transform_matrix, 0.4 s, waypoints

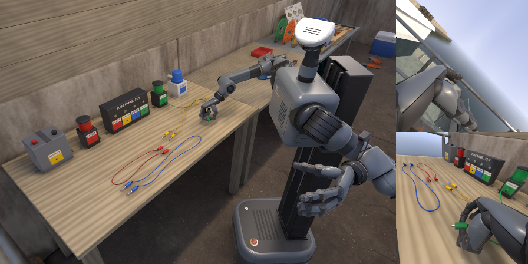R 408 -282 37, 3 41 -91, 99 -15 -3, 3, tips 16 31 107, 25 56 109, 6 45 63, -14 43 56. L 243 509 408, 97 -21 -10, -21 -98 -1, 96, tips 17 13 122, 29 -106 123, 6 -107 125, -18 -107 121. Base. Camera 512 927 898, -3 -79 -61, -100 4 0
right matrix: 0.153 0.988 0.031 0.408 0.900 -0.153 0.409 -0.282 0.409 -0.035 -0.912 0.037; gripper: 0.003; thumb: 0.016 0.031 0.107; index: 0.025 0.056 0.109; middle: 0.006 0.045 0.063; ring: -0.014 0.043 0.056
left matrix: 0.096 -0.212 0.973 0.243 -0.032 -0.977 -0.210 0.509 0.995 -0.011 -0.100 0.408; gripper: 0.096; thumb: 0.017 0.013 0.122; index: 0.029 -0.106 0.123; middle: 0.006 -0.107 0.125; ring: -0.018 -0.107 0.121
base: 0.000 0.000 0.000

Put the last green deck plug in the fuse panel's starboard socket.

right matrix: 0.153 0.988 0.030 0.408 0.899 -0.151 0.410 -0.282 0.410 -0.036 -0.912 0.063; gripper: 0.000; thumb: 0.019 0.040 0.104; index: 0.024 0.049 0.105; ring: -0.013 0.043 0.056
left matrix: 0.096 -0.212 0.973 0.244 -0.032 -0.977 -0.210 0.509 0.995 -0.011 -0.101 0.408
